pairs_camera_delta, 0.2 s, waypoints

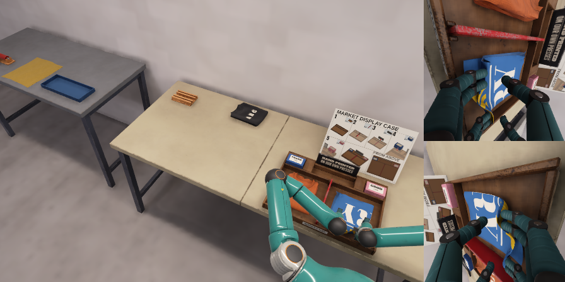R 687 402 1430, 34 10 93, -35 94 3, 22, tips 0 -20 146, 12 19 147, -12 19 147. L 582 368 1466, 34 11 93, 37 -93 -2, 23, tips 0 21 146, 12 -20 146, -12 -20 147. Base. Camera 2176, -1 -71 -71

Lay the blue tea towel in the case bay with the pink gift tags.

R: position x=-3 y=+2 z=-4 rotation rx=-3.0 ry=-1.2 rz=+1.3 grip=+13 thumb thumb_x=+0 thumb_y=-8 thumb_z=+0 index index_x=+0 index_y=+9 index_z=+0 middle middle_x=+0 middle_y=+9 middle_z=+0 | L: position x=-3 y=+2 z=-4 rotation rx=-3.0 ry=-1.2 rz=+1.3 grip=+12 thumb thumb_x=+0 thumb_y=+8 thumb_z=+0 index index_x=+0 index_y=-8 index_z=+0 middle middle_x=+0 middle_y=-8 middle_z=+0 | base forward=+0 left=+0 turn_left=+0.0
